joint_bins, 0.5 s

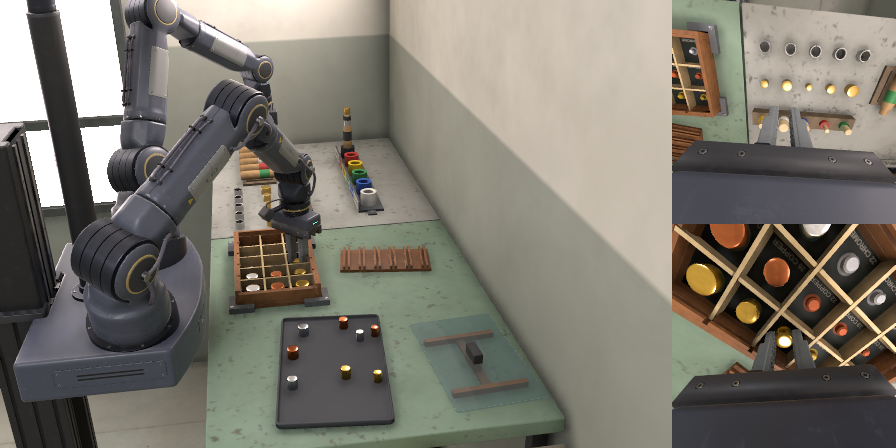R joints -49 72 1 74 -18 51 18, 382 206 34, 0 0 -100, -71 71 0, 21. L joints 43 11 0 97 -17 58 -36, 324 518 185, 0 0 -100, 0 100 0, 14. Torso joints 577. Base. Camera 291 -1314 840, 11 90 -43, 99 -13 -3

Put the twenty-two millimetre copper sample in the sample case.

128 127 128 128 128 129 128 83 128 128 128 128 128 128 128 33 128 128 128 128
